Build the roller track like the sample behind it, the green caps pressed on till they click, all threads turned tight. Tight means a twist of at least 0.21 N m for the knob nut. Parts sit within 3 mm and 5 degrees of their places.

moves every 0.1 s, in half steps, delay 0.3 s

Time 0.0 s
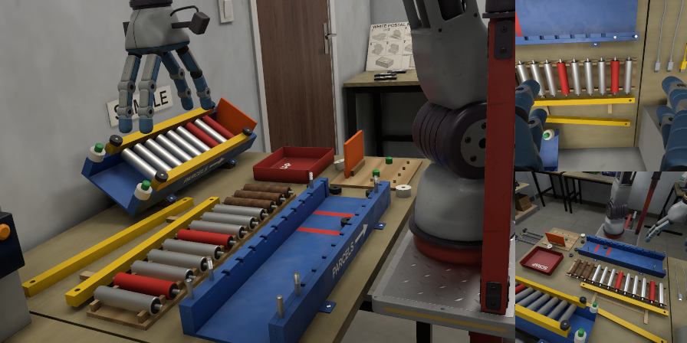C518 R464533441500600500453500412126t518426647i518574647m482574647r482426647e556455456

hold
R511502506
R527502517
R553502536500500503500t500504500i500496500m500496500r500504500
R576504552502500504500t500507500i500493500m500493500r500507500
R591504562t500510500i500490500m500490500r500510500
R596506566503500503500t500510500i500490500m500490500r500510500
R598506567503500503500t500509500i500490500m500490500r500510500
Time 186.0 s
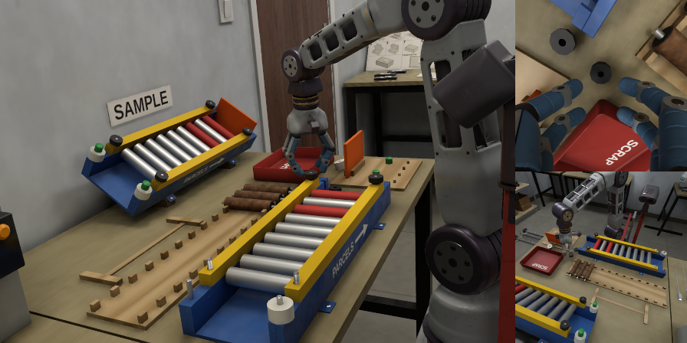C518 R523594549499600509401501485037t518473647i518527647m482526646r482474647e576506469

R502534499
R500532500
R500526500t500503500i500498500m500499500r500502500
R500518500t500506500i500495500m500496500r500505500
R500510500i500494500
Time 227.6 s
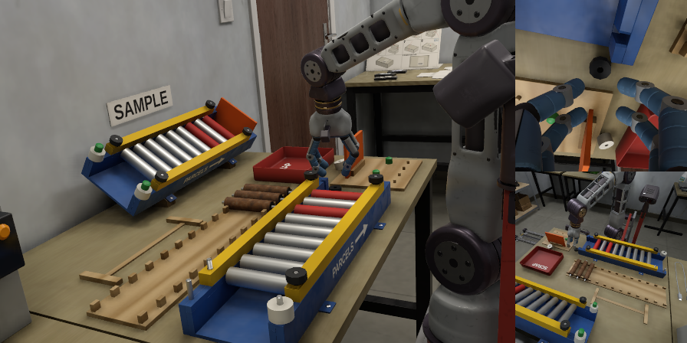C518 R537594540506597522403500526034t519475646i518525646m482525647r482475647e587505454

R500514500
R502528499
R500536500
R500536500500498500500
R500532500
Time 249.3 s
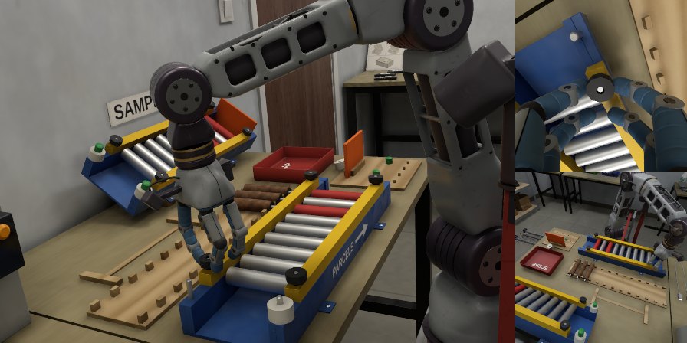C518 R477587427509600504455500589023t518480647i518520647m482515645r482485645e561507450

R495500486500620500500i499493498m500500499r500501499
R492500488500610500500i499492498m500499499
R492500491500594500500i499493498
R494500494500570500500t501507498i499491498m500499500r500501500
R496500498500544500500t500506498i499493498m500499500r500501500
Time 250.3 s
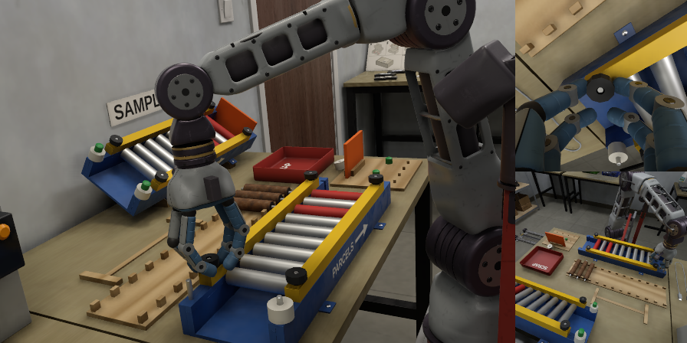C518 R475587422505600492583500555024t518479648i518520647m482514645r482487645e562507451

R506498513500392500500t500497499i500504499m500504500r500496500
R505500514500388500500t500496500m500506501r500493501
R500500514500386500500t500497500i500503500m500506501r500493501
R498500516500386500500t500499500m500505501r500494501
R495500513500386500500t500501500m500503501r500496501
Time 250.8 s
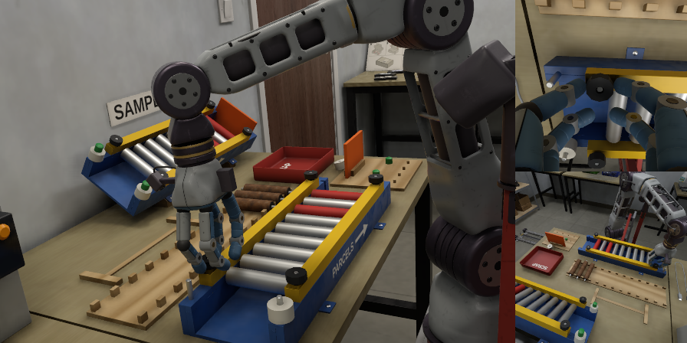C518 R477586424509600498521500598031t518476647i518523647m482518645r482483645e561507450

R492500513500386500500m500502501
R488500511500386500500
R488500508500386500500
R487500506500384500500
R485500503500384500500
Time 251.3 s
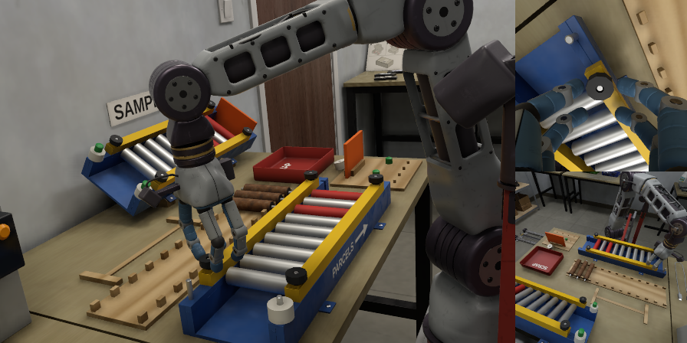C518 R476586428507600506429501571034t518475647i518525647m482524646r482476646e561507450

R484500498500386500500
R485500496500386500500
R487500495500386500500
R487500492500386500500
R491500490500386500500
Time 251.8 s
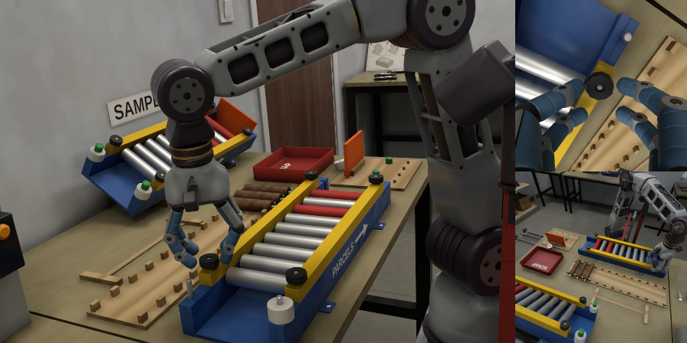C518 R472586429499600509403501478033t518475647i518525647m482524647r482476646e562507450

R493498486498386501500
R495498486498386501500
R497500485500386500500
R500502486500386500500
R504500485500384500500
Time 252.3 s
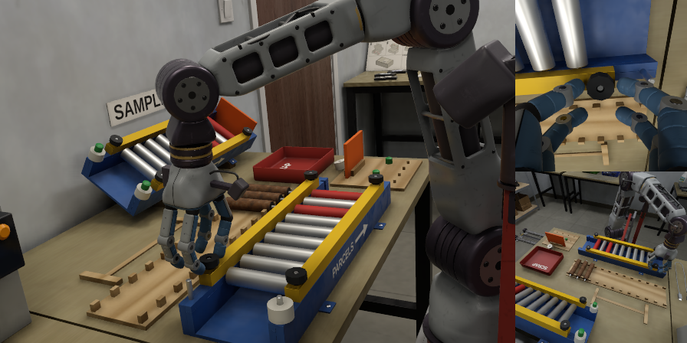C518 R469586426492600503466500406033t518475647i518525647m482524647r482476646e564507451

R508500487500384500500
R509500489500386500500
R510502491500390500500
R510502493500398500500
R511504495500412500500t500503500i500498500m500498500r500501500
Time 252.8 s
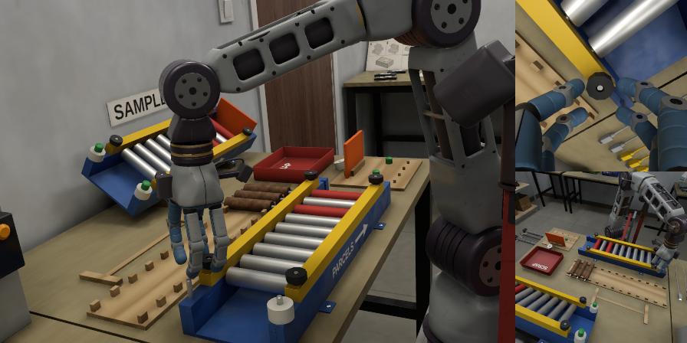C518 R470586422493600495562500421033t518475647i518525647m482524647r482476646e564507451

R509504499500434500500t500506500i500495500m500495500r500504500
R507502500500456500500
R503500501500478500500t500504500i500495500m500495500r500504500
Rt500502499i500498500m500498500r500501500
Rt500510496i500487495m500488495r500512496
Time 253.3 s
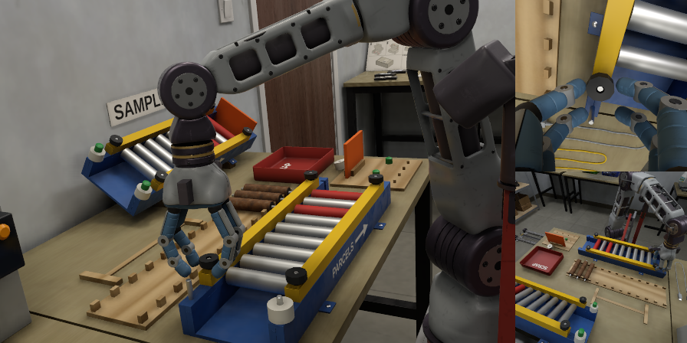C518 R473587421499600491599500485027t518479647i518522647m482522647r482478646e563507451

Rt500517493i500477490m500479491r500521491
R500500500500504500500t500518492i500475489m500479490r500521490
R497500499500516500500t500518493i500476490m500487494r500513494
R496500501500532500500t500516494i500478492m500493498r500507498
R494498502500556500500t500515495i500480493m500495499r500505499
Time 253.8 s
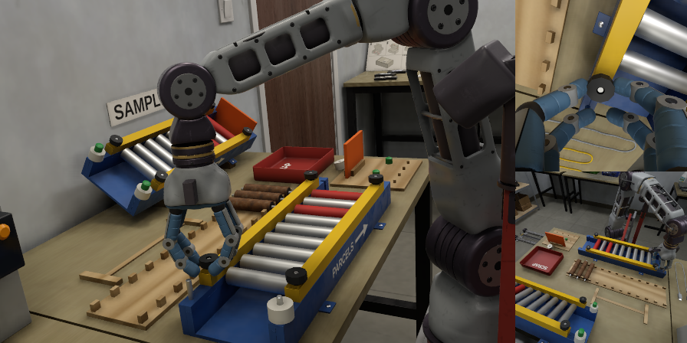C518 R473587421499600491600500491022t518481646i518519646m482506641r482493641e563507451

R492498503500576500500t500514495i500481493m500496499r500504499
R489500505500596500500t500513496i500484494m500498499r500502499
R488500508500608500500t500511496i500487495m500501500r500499500
R491500511500614500500t500509497i500489496m500503501r500497501
R492500513500614500500t500508498i500491498m500504502r500496502
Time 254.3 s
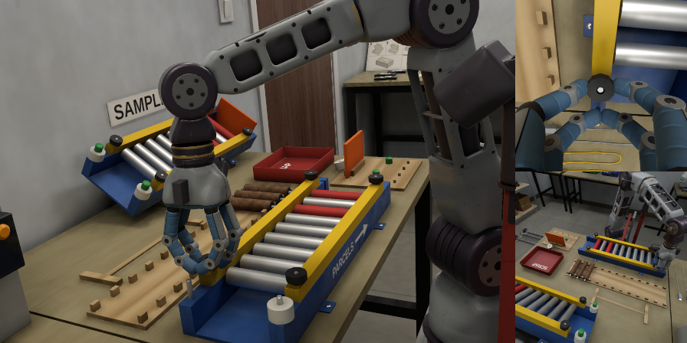C518 R471587421496600492586500449022t518481647i518519646m482506642r482493642e564507451

R495500513500614500500t500507498i500492498m500504502r500496502
R497500514500614500500
R500500514500616500500t500506498i500492498m500503501r500497501
R503500515500616500500i500493498m500503501r500497501
R506500513500614500500t500505498i500494498m500503501
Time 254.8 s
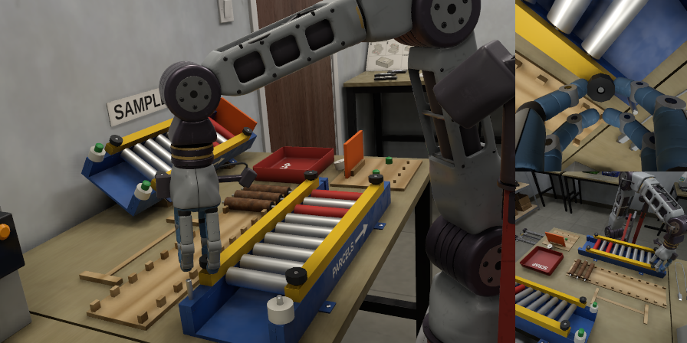C518 R469587425491600500504500400023t518481647i518520647m482510644r482489644e564507451

R509500510500614500500
R511500509500616500500t501506498i500493498
R513500508500616500500t501508498i500491497m500498499r500502499
R513500505500614500500t500509497i500489496m500495498r500505498
R513500501500614500500t500510497
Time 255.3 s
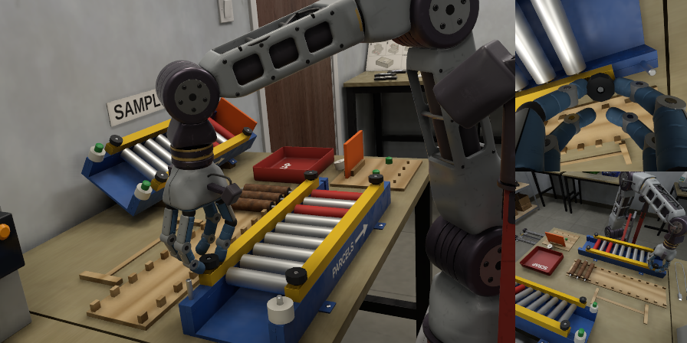C518 R471587428495600508418501443024t518480647i518520647m482513645r482486645e563507450

R513500498500614500500t500509497r500503499
R514500495500616500500i500490497m500499500r500499500
R513500494500616500500t500508497i500492497m500502500
R510500491500616500500t500507498i500492498m500503501r500497501
R508500490500614500500i500493498
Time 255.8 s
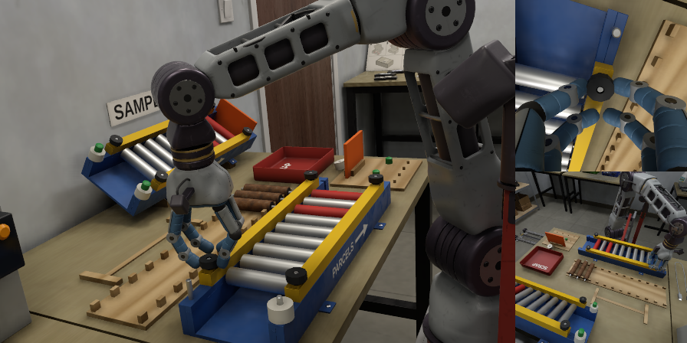C518 R475587429504600508408501538023t518480647i518519646m482509643r482490643e561507450

R505500487500614500500t500508497i500492497m500501500r500499500
R503500486500614500500i500491497m500499500r500501500
R500500486500616500500
R498500487500616500500t500509497i500489496m500498499r500502499
R495500486500612500500t501510497m500497499r500503499
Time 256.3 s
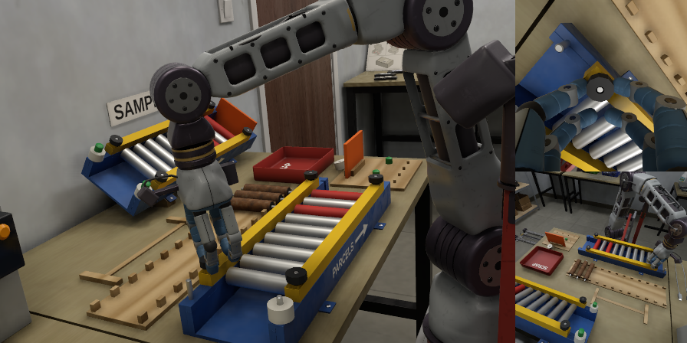C518 R477587426509600501483500599023t518480647i518520646m482511644r482488644e561507450

R493500490500602500500m500498499r500502499
R493500493500588500500i500489497
R494500494500566500500
R496500498500540500500t500506498i500493498m500501500r500499500
R500498500500506500500t500502499i500498499m500501500r500499500
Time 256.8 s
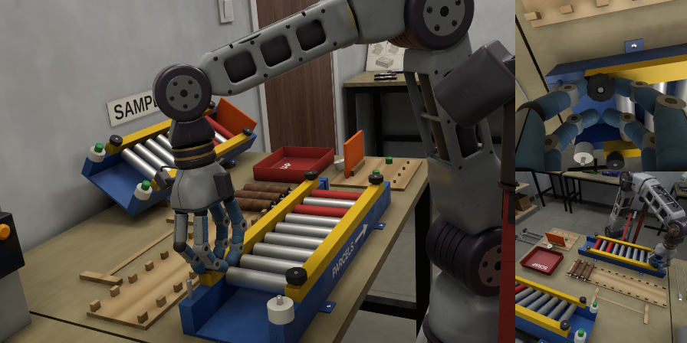C518 R476587422507600493570500571023t518480647i518519646m482508643r482490643e562507451

R502498503500476500500t500499500i500500499
R506496506500444500500i500501500
R507496507500422500500t500499500m500501500r500499500
R507496510500402500500i500501500m500502500r500498500
R505498514500392500500t500497500i500503500m500504501r500496501
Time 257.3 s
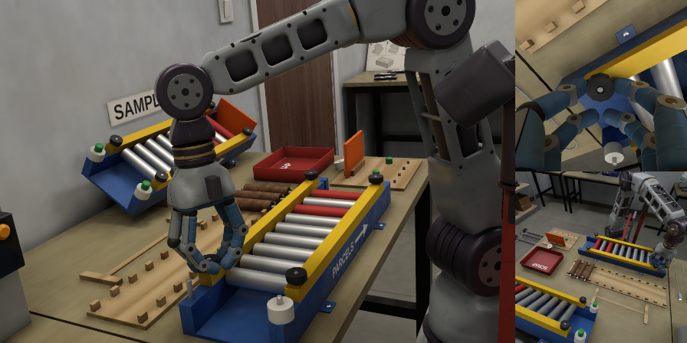C518 R476587422506600493578500562026t519479647i518521646m482509643r482490643e562507451

R503500515500386500500t500496499i500505500m500510502r500492502
R501502516500384500500t500497499i500503500m500511502r500490502
R498500516500384500500t500500499i500501500m500510502r500491502
R495500513500384500500t500501500m500506502r500494502
R491500511500384500500m500504501r500496501
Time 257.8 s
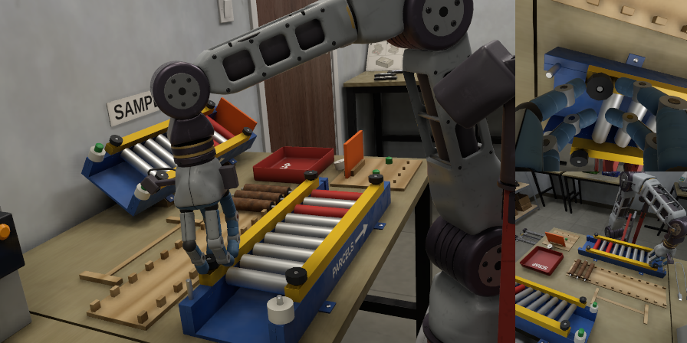C518 R477586425510600500500500600034t519475647i518525647m482515644r482484644e561507450

R488500511500384500500m500502501r500498501
R487500509500384500500
R487500506500384500500
R487500502500384500500
R484500498500384500500
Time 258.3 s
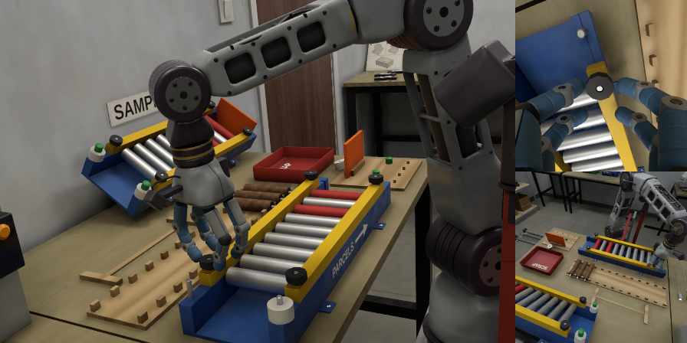C518 R475586429506600508415501553034t519475647i518525647m482524646r482476646e561507450

R485500496500384500500
R486500493500384500500
R489500491500384500500
R489500488500384500500
R493498486498384501500
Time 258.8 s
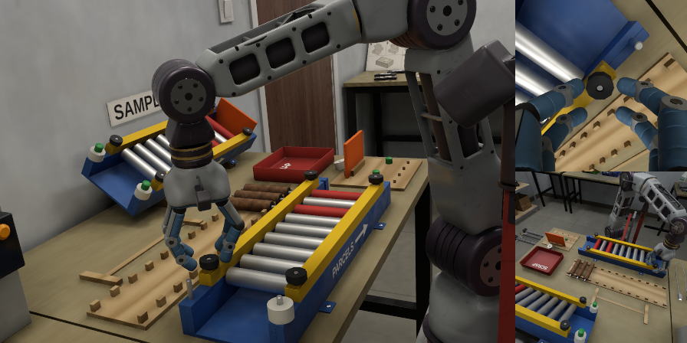C518 R471586429497600509411501455033t519475647i518525647m482524647r482476647e563507450

R495500486498384501500
R500500486500384500500
R502500484500384500500
R504500485500384500500
R507500488500384500500
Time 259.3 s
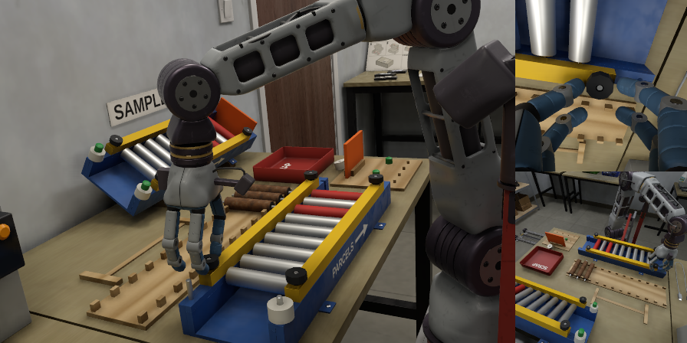C518 R469586425491600501492500400033t519475647i518525647m482524647r482476647e564507451

R510502491500384500500
R512502492500386500500
R513502494500396500500
R511502495500412500500t500502500i500498500m500498500r500502500
R508502497500434500500t500505500i500495500m500495500r500505500
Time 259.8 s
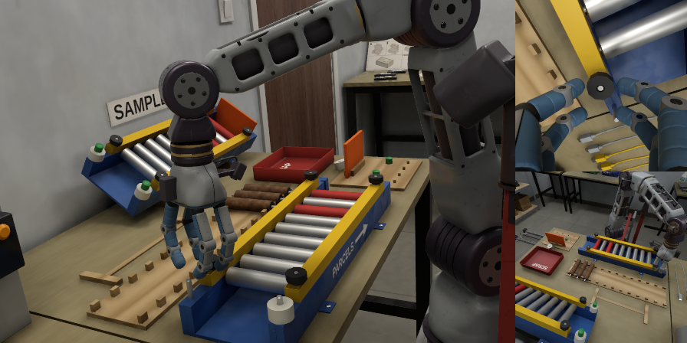C518 R471586422495600493580500440033t519475647i518525647m482524647r482476647e564507451

R506502498500456500500m500495500r500505500
R503502501500478500500t500505500i500495500m500495500r500505500
R501502502500492500500t500505499i500492498m500492498r500508498
Rt500516494i500478491m500479491r500521491
R500500500t500523489i500466483m500470484r500530484
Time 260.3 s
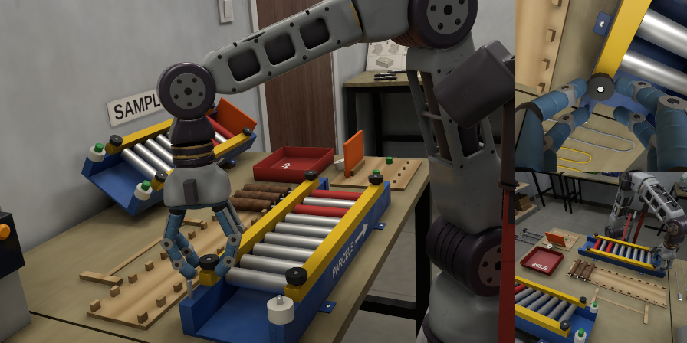C518 R473587421500600491600500498027t519479647i518522647m482520647r482480647e563507451

R500500500500504500500t500524489
R497500499500516500500t500525488i500464481m500480488r500520488
R496500501500534500500t500526487i500463480m500479488r500521488
R494500502500558500500t500522489i500467483m500483490r500517490
R491500504500580500500t500516493i500476489m500491496r500509496
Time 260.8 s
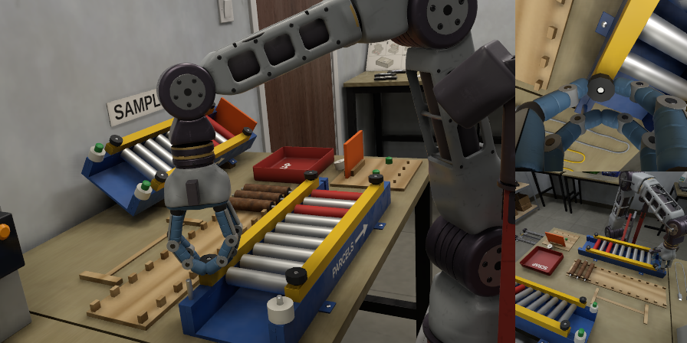C518 R473587421500600491600500497022t519481646i518519646m482505641r482495641e563507451

R489500505500598500500t500511496i500483494m500498500r500502500
R488500508500612500500t500514495i500479492m500494498r500506498
R488500511500618500500t500513496i500481493m500495498r500505498
R490500514500620500500t500512495i500484493m500497498r500503498
R493500514500618500500t500513494i500481492m500495497r500505497
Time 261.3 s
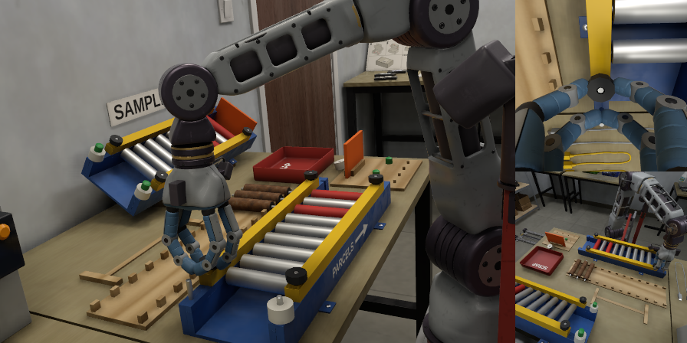C518 R471587422495600493579500438023t518481646i518519646m482506642r482494642e564507451

R498500516500618500500t500516493i500477490m500491495r500509495
R500500514500620500500t500518492i500473488m500487493r500513493
R503498515500620500500t500521491i500470486m500484492r500516492
R506498513500618500500t500523489i500466483m500481489r500519489
R509498513500618500500t500526487i500464480m500479487r500521487
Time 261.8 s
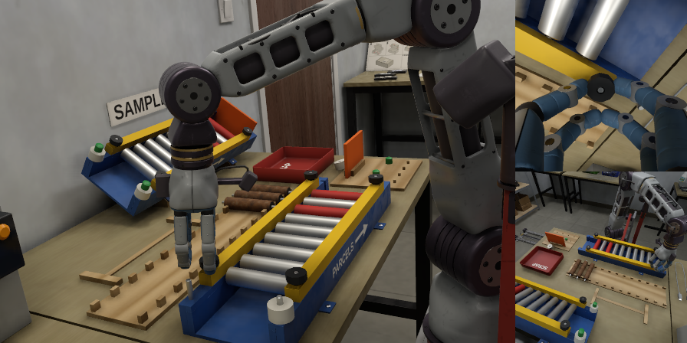C518 R469587425491600501486500401022t518481646i518520646m482506641r482494641e564507451

R511498509500620500500
R513498508500620500500t500524489i500468483m500482489r500518489
R515498504500620500500t500526487i500464480m500479487r500521487
R516498502500620500500
R513498498500620500500
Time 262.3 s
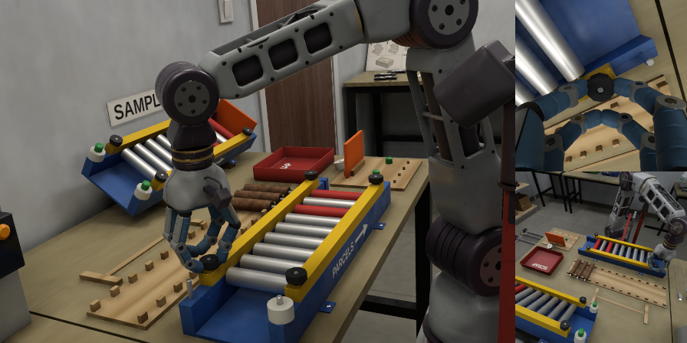C518 R472587429497600509407500462021t518481646i518519646m482505641r482495641e562507450

R514498495500616500500
R511498495500600500500
R508498494500586500500
R507498493500580500500
R506498494500578500500
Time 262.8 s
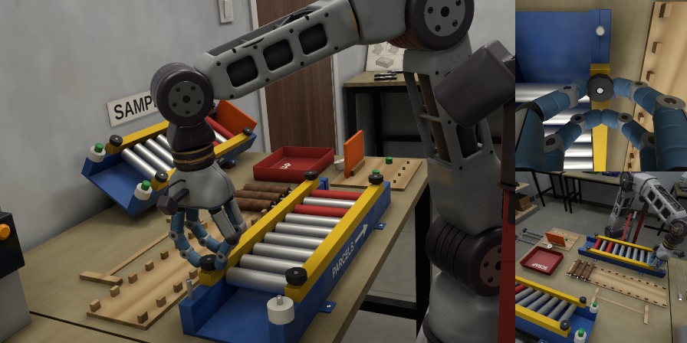C518 R476587428506600508420500560021t518481646i518519646m482505641r482495641e561507450

R504498492498578501500
R503498491498578501500
R502498492500580500500i499465481
R501498490500580500500
R499498491500580500500
